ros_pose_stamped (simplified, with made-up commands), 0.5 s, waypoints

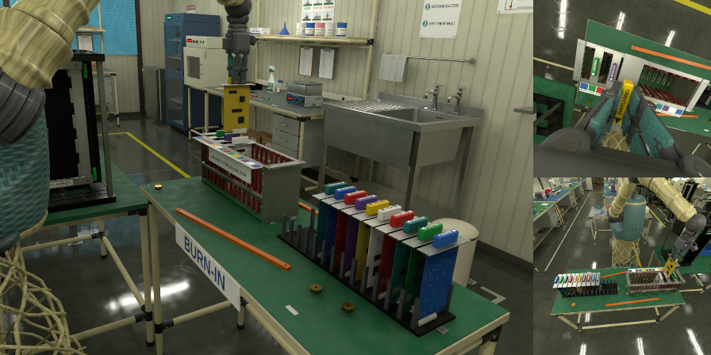R 832 47 405, 0 -1 -100, -18 -98 0, 12. Base. Camera -85 -1080 538, 65 69 -32, 73 -68 4
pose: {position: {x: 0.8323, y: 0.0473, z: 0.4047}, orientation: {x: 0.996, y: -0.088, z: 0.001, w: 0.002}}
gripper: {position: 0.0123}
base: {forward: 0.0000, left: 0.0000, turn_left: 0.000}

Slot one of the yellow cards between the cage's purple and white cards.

pose: {position: {x: 0.8328, y: 0.0479, z: 0.2652}, orientation: {x: 0.996, y: -0.088, z: 0.007, w: 0.004}}
gripper: {position: 0.0000}
